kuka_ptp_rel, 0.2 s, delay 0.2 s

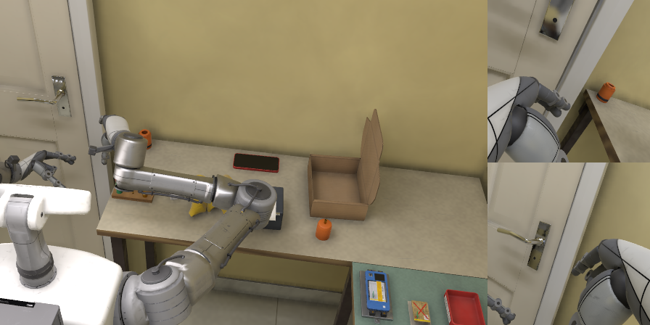R joints 73 42 -61 126 25 -70 91, 623 64 206, 33 47 -82, 86 22 47, 74, tips 9 -10 133, 17 112 134, 6 47 80, -11 43 72. L joints 56 79 -72 105 -88 5 -116, 632 192 53, 15 -85 -50, -99 -17 0, 104, tips 9 10 133, 26 -112 135, 7 -113 135, -11 -43 71. Torso joints 551. Base. Camera -602 -423 1241, 76 5 -65, 12 -99 6

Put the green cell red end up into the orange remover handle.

R: PTP_REL {A1 5.09, A2 -0.04, A3 -4.73, A4 -2.18, A5 7.74, A6 -1.20, A7 -12.78}
R: GRIP(73.9)
L: PTP_REL {A1 0.05, A2 0.05, A3 0.03, A4 0.03, A5 0.08, A6 0.07, A7 -0.02}
